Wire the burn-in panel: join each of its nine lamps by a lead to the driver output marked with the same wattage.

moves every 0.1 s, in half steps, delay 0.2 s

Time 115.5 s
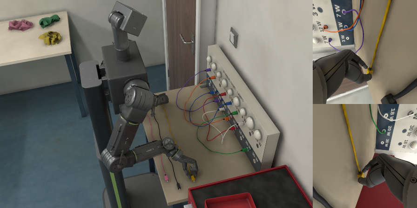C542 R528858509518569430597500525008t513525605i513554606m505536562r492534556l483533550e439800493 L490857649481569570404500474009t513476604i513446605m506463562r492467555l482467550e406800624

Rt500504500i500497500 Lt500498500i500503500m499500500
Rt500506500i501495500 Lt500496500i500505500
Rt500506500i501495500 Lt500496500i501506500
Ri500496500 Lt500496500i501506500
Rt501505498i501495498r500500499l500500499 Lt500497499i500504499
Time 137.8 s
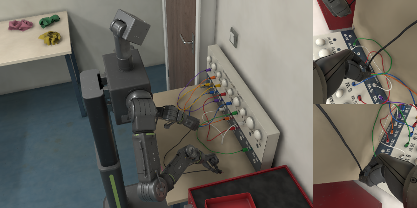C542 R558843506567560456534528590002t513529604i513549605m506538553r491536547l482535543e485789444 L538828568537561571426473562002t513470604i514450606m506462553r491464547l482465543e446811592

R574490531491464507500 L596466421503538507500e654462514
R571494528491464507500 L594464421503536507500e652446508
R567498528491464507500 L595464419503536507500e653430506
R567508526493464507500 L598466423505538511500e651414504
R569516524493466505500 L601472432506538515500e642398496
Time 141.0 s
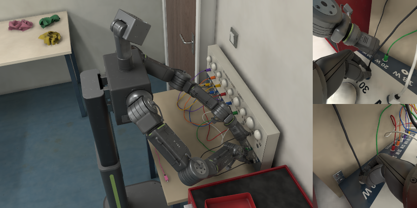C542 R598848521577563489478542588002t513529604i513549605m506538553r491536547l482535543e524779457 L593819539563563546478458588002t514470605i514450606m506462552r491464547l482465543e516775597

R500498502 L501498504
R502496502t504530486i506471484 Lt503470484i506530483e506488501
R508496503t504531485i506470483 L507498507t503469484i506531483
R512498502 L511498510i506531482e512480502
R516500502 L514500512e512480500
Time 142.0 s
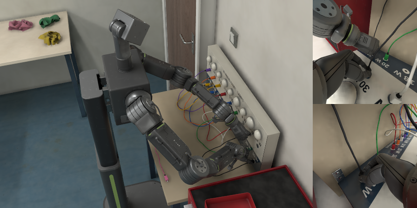C542 R600847521576564489478542588002t514529604i514549605m506538553r491536547l482535543e525779459 L594818539563563545479458588001t516470604i514450606m506462552r491464547l482465543e519771598

Le506488499
hold
hold
hold
L516502514
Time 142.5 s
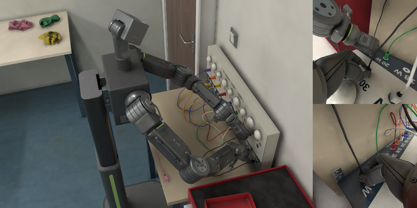C542 R600847521576564489477542588002t515530604i514550606m506538553r491536547l482535543e526779460 L595818540563564545479459588001t515469604i514449606m506462552r491464547l482465543e520768598

L518504515
L520504515
L520504517
hold
L520504517
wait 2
R504500501t501523489i504475488 L503500507t500477489i504526488
R492498503t500508497i501491497 L490498499t500492497i501509497
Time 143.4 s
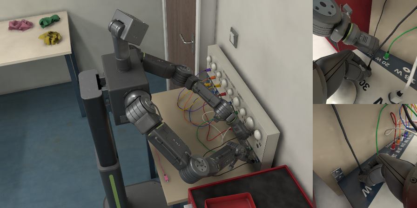C542 R600847521576564489477542588002t515530604i514550606m506538553r491536547l482535543e526779460 L595818540563564545479459589000t516469604i514449606m506462552r491464547l482465543e520768598

R490498503t500499500i500501500 L488498496t500501500i499500500
R490496503 L488496496t500501500i500499500
R483490504t501500500i500502500 L483488493t500501500i500498500
R473480504t501500500i500503500 L475480488t500501500i500498500
R463472505t500496499i500505500m500500501r500499501l500499501 L468470481t500505500i500496500m500500502r500501501l500501501
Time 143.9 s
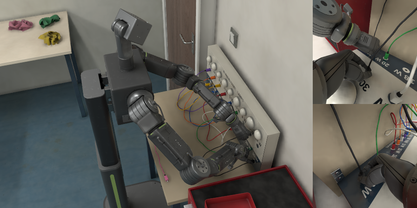C542 R599847521576564489478542588006t515526605i514551606m506538553r491536547l482535543e525779458 L595818540562563546478458588004t516471604i513447606m506462552r491464547l482465543e520769599

R455466506t498494499i499506500m500499504r500500503l501498502 L465466479t499508500m500501505
R459466506t498495500m500500505r500499505l500499503 L465466479t498506500i500497499r500501505l501502504
R465472505t498498500m500500505r500499503l501498503 L470472484t498503500m500500505e508482497
R479482505m500500505r500498503l500499504 L481482489t498501500i499500500m500500505l501501505
Rm500499503r500499503 Li499500500r500500502
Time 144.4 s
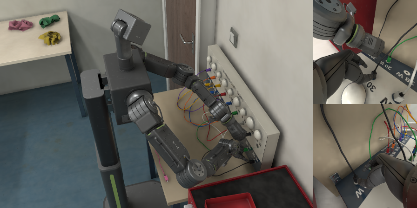C542 R592842522577563489478542588015t514521604i513558606m506538557r491535551l482534545e521778453 L588812535563563546478458588013t514479604i513443605m506463557r491466550l482467545e520768599

Rm500499503l500500502 Lr500500502l500500502
R498498502r500500502l501500501 Lm499500502l500500502
Rl501500501 Lr500500502l500500501
R496496501t500502500i500498499l500500501 L494498501r500501502
R490494501500502498500t500503500i500495499 L480494501500496498500t500495499i501505499m500500499r500501501
R484490498502506498500t500501500i500499500 L459492502498492498500t500498500i500502500m501500500
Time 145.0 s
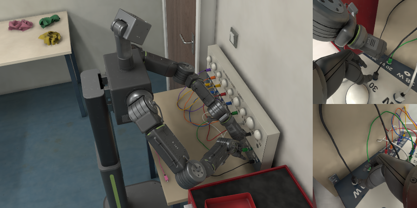C542 R590840522577563489478542588014t513521604i513558606m506536562r491534555l482533549e520777452 L587811534563563546478458588014t513479604i513442605m505463562r491466554l482467550e521766599

R474486496502512498500t500502500i500498500 L433494517491488495500t500496499i500504499
R464480495505516497500t500499500i500501500 L414500538483488493500t500492498i501508498m500500498r500500498l500500498
R454476495505520497500 L402510565477488493500t500501500i500499500m499500500r500500501l501500500
R446472494507522495500i499501500 L398518588473490494500r500500501
R443468492507526495500 L399524601470490496500l500500501
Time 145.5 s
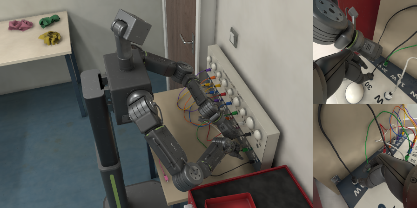C542 R586838521577563485484540590011t513523604i513555605m506537562r491534555l482533550e518778450 L576810537562564546471464589003t513472603i514449604m506463561r491466554l482467549e519769605

R439468489507528495500 L400526605470490496500
R437468489507530495500 L400526603472488496500e413536625
R437472489507530495500 L400526603474486496500e404528618
R435476491509530495500 L402526603476482497500e393522610
R434482493507530493500 L402528603478480497500e382516602
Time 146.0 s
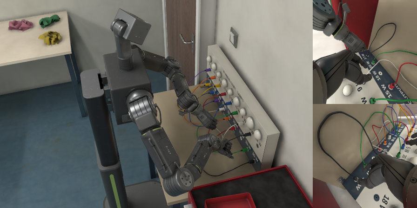C542 R573831518574561474504536593012t513522604i512556605m506537562r491534555l482533550e509779445 L555815557562570536463485592010t513477604i513444605m505463562r491467556l482467550e505780632

R432490494507530493500 L403528601479476495500e374510591
R432498496507530495500 L401528601481472493500e369502582
R430504496507530495500 L401528599484468488500
R430508496507530495500 L403528597486466482500
R430510498507530495500 L408528592489464478500
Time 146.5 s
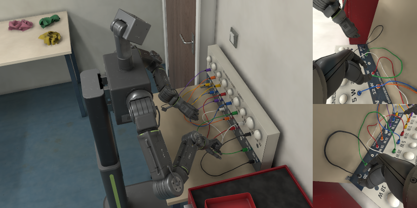C542 R559829516570561461526529592012t513522604i512556605m506537562r491534555l482533550e499783443 L534821578559573534448502586011t513477604i513444605m505463562r491467556l482467550e479783654

R430512498509530495500 L415526587492466473500
R428514498511528494500 L427524572503474468500
R424516497513526492500 L437522562513480464500
R422516497515524492500e403520514 L442520552519486464500
R422514495518524490500e384514518 L440520552518486470500e434496498
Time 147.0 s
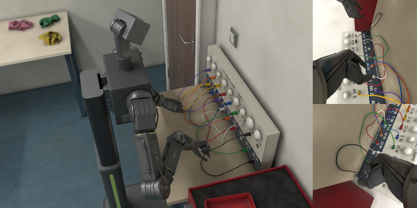C542 R544831515562561451546522586012t513522604i512556605m506537562r491534555l482533550e487790446 L516826597563564544432518571011t513477604i513444605m505463562r491467556l482467550e452780663

R420514494520522491500e385504516 L432520565508486489500e430472510
R418514494520522491500 L420522581497482510500
R416516494521520493500 L412522592485480520500
R418516494523520495500 L411522596480476523500
R420518494523520497500 L416520591478472523500
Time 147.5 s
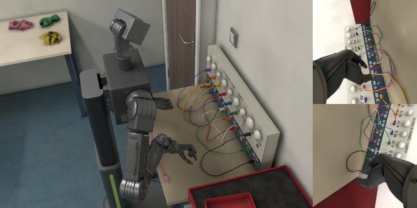C542 R527835514558564450561507579012t513522604i512556605m506537562r491534555l482533550e465792448 L501831611564555555427521565011t513477604i513444605m505463562r491467556l482467550e438776665

R420516494522520499500 L423518584478470523500
R428516494518520501500 L438516568480468527500
R438514495512522502500 L452512554482468530500
R450512497505524505500e445498530 L463510543483466532500
R458512500501528506500e432502549 L468508540486466530500
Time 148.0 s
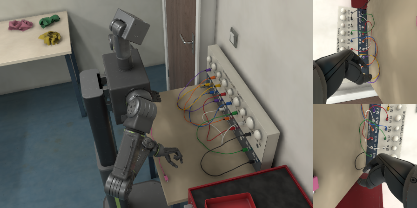C542 R510838513551571453572494569012t513522604i512556605m506537562r491534555l482533550e451787448 L483835629541573555412515545011t513477604i513444605m505463562r491467556l482467550e432759672

R462512499497530506500e422502562 L466508542490464527500
R466514499495530505500e419500571 L461510545497462522500
R470516500493530503500e424498576 L457514548505460519500
R476518499494528501500e434498579 L457516546512460514500
R484516500494524501500 L467516532513468508500e485524490
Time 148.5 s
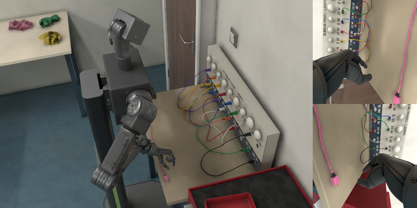C542 R501841512538573443585497553012t513522604i512556605m506537562r491534555l482533550e436787457 L474838638511583555402500520011t513477604i513444605m505463562r491467556l482467550e432751674

R490512499496516501500 L479512521512476504500e464526483
R494506499496512499500 L486510512510484501500e447522478
R496506497498510500500 L486508512510486499500e443520476
R496506497498510500500 L488506510510488497500e445520474
R496506499498508502500 L488508512510488497500e449520474
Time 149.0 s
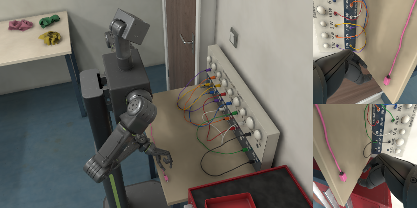C542 R497844512529571435592499540012t513522604i512556605m506537562r491534555l482533550e427787469 L468841645495579562400494499011t513477604i513444605m505463562r491467556l482467550e427755672

R494510499498510500500 L488512514512484498500e437530461
R492518499498516500500 L483522522517476494500e414546435
R492524499498518500500 L478530523519472495500e408556420
R494524497498518500500 L481538519517474494500e421558416
R496518499 L488534510511482495500e449548434
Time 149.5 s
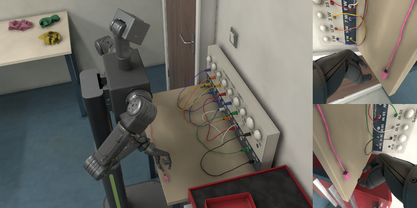C542 R495846512523570432595499531012t513522604i512556605m506537562r491534555l482533550e426788473 L465844648489573567401497486011t513477604i513444605m505463562r491467556l482467550e415760664

R500510500500506500500 L496522501
L500510498502496498500
hold
hold
L502498498
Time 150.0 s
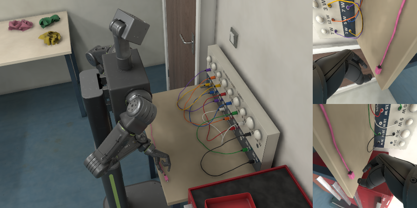C542 R494849512519569430597499525012t513522604i512556605m506537562r491534555l482533550e426790478 L462849651483569570403501476011t513477604i513444605m505463562r491467556l482467550e404769652

hold
hold
R505502495
hold
R505502495
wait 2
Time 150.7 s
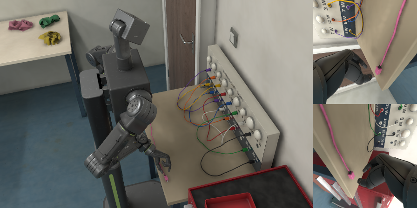C542 R495849512519569430597499525012t513522604i512556605m506537562r491534555l482533550e426790477 L462849651483569570403501476011t513477604i513444605m505463562r491467556l482467550e404769652

R502502498 L502502500i500499501
R501512494500494500500t500502500i501499500 L500514502500502502500t500499500i500501500e494506489
R499524490500488500500t500506499i501494499m500500499r500500499l501500499 L499526504t500494499i500506499m500500499r500500499l501500499e485512478
R498534488500488502500t500501500i500499500m499500500r500500501l501500500 L498534502498502502500t500499500i500502499m501500500r500499500l501500500e486518474
R497536490502490502500t500504499i500495499m500500499r500500499 L500534500t500495499i500505499m500500499r500500499l500500499
R499536494t500498501i500502501m500500501r500500501l500500501 L500532498t500501500i500499500m500500501r500500501l500500501
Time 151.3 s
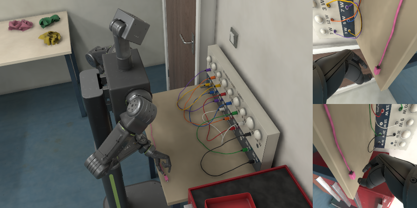C542 R495851511521569431596499528009t513524604i513554605m506537562r491534555l482533550e427790476 L462851651483569570403500476008t513475604i513446605m505463562r491467555l482467550e403770650

R502532498t500502500i500498500m500501500r501500500 L502528500t500496499i500504499m500500499r500500499l500500499
R504522501t500498501i500503501m500500501r500500501 L502520498t499503501i499497501m500500501r500500501l500500501
R502512500 Lt500503501
Lt500503501i499497501
Rt500503500i500497500 Lt500499500i500501500
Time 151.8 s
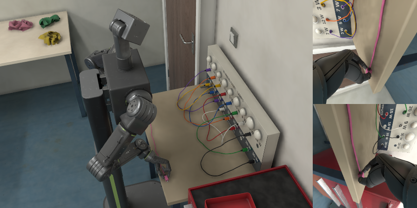C542 R495858510523569432595500532007t513526604i513553605m505537562r492534555l482533550e429791474 L462858651483569570403500477005t513473603i513448604m505464561r492466555l482467549e402774646

Rt500506500i500494500 Lt500496500i501505500
Ri500494500 Lt500495500
R502500498t500502500 Li500505500
Rt500505498i501493498m500500499r500500499l500500499 Lt500498499i500503499r500500499
Rt501511496i502489495m500500497r500500497l500500498 Lt501493498i501508497m500500498r500500498l501500498
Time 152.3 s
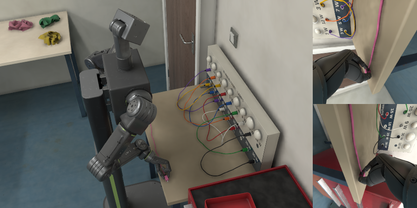C542 R495858510523570432595500532004t513527605i513551606m506537563r491534556l482533550e429791475 L462858651483570570403500477004t513473604i513449606m505464562r492466556l482467550e402774646

Rt501514495i502486494l501500498 Lt501488496i502512495m500500497r500500497
Rt501514495m500500497r500500497l501501498 Lt501487496l501500498
R502498500t501514495m500500497l501501498 L502496498t501486496i502512496m500500497r500500498l501500498
R499488504r500500498 L503486494r500500498
R499476510500498500500m500500497r500500498l500500498 L505474491502502500500m500500497r500500498l500500498e490490497
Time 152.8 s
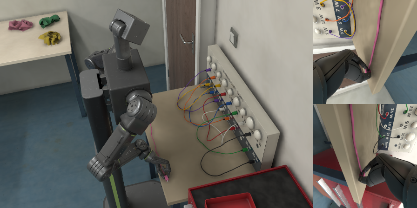C542 R495858510523570432595500532003t513528604i513550605m506537560r492534553l482533548e429791475 L462858651483570570403500477003t512473604i513451605m505463560r492466553l482467548e402774646

R498468514498492502500 L506468487502510502500r500500498l500500498e483484493
R498468514493482503500m500500497r500500498l500500498 L509466483503520505500
R500468516492474503500 L509466481505528509500m500500498r500500498l500500498
R499468518491470505500m500500498r500501498l500501498 L509466481507532509500
R502470516493472505500 L509472483505528509500
